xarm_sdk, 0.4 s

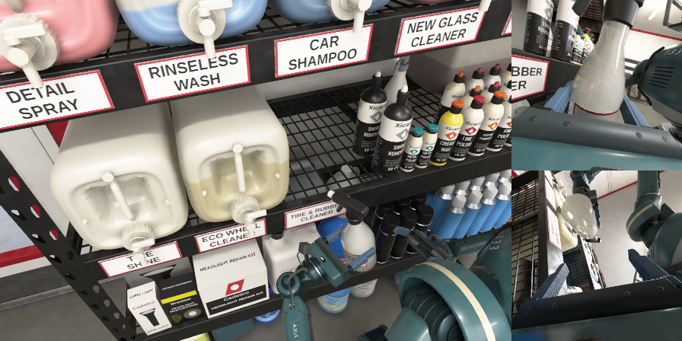R 298 40 783, -9 76 65, -99 -15 4, 110. L 303 224 878, 20 -95 26, -98 -20 4, 78. Camera -114 564 1552, 74 -16 -65, -27 -96 -7
right.set_servo_cartesian([298.5, 39.7, 783.2, 3.7, 49.7, 101.6])
right.set_gripper_position(850)
left.set_servo_cartesian([302.6, 224.2, 878.1, 8.5, -74.9, 93.2])
left.set_gripper_position(603)

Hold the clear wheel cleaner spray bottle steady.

right.set_servo_cartesian([298.4, 39.7, 754.8, 3.7, 49.6, 101.6])
left.set_servo_cartesian([302.6, 224.3, 849.7, 8.5, -74.9, 93.1])
left.set_gripper_position(526)
